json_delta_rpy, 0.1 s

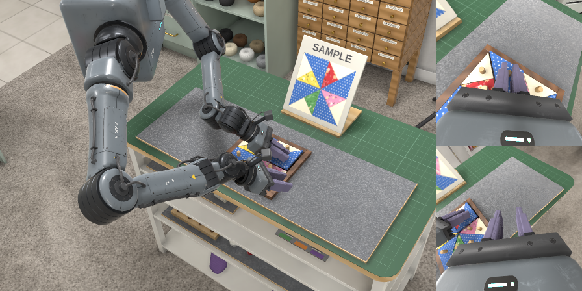R 440 -270 154, 74 30 -60, 37 -93 0, 30. L 446 -72 59, 77 -14 -62, -17 -98 0, 12. Base. Camera 420 -1189 1217, -12 70 -70, 99 7 -9

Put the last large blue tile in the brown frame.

{"left": {"position": {"x": 0.1, "y": -0.2, "z": -2.3}, "grip": 0.00}}
